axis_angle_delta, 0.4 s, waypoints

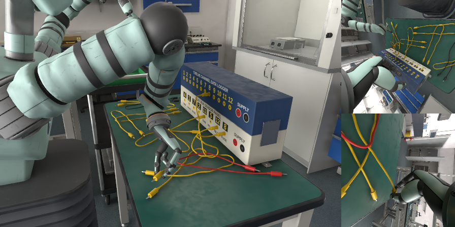R 372 -226 69, -52 -38 -76, 60 -80 -1, 2, tips 13 29 104, 14 50 106, 6 38 53. L 463 350 402, 64 28 -71, 0 93 37, 8, tips 12 -25 104, 13 -54 105, 6 -37 63. Base. Camera 218 -733 458, 31 87 -39, 94 -34 -1

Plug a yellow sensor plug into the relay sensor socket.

right position: -0.6 2.8 0.9; rotation: -0.01 0.00 -1.00 17.5; gripper: 0.0; thumb: 0.1 0.8 -0.3; index: 0.1 -0.8 -0.2; middle: 0.0 0.0 0.1
left position: 0.0 0.0 0.0; gripper: 0.8; thumb: 0.0 0.1 0.0; index: 0.0 0.0 0.0; middle: 0.0 0.0 -0.1
base: 0.0 0.0 0.0
